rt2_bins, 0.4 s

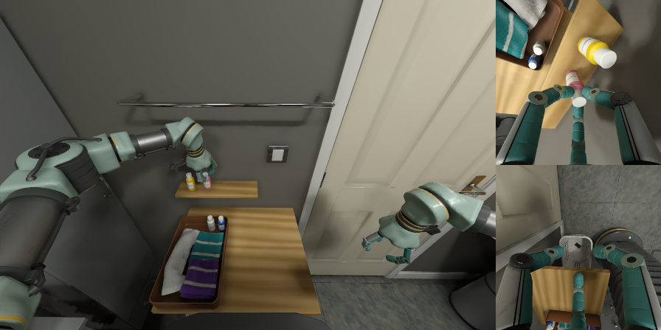R 398 -424 182, 9 0 -100, -86 51 -8, 51, tips 0 -34 147, 29 17 146, -29 17 147. L 661 181 271, 31 0 -95, 49 86 16, 18, tips 0 16 146, 14 -8 145, -17 -10 146. Base. Head 0 35. Camera 115 -2 708, 82 0 -58, 0 -100 0

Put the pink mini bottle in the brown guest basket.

0 128 128 128 128 128 128 162 128 128 128 128 128 128 128 128 128 88 129 130 128 128 128 250 128 128 128 128 128 128 128 128 128 128 128 128 128 128
